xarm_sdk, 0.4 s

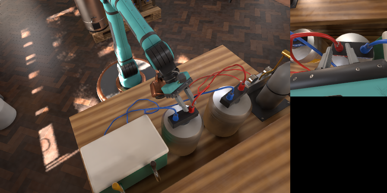R 771 -6 282, 68 15 -72, 21 -98 0, 37. Camera 1039 -292 893, -53 22 -82, 50 86 -10
arm.set_servo_cartesian([770.7, -6.2, 281.8, -179.8, -44.2, 11.9])
arm.set_gripper_position(282)

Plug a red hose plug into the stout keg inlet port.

arm.set_servo_cartesian([688.3, -10.6, 332.0, -179.9, -44.3, 11.9])
arm.set_gripper_position(408)
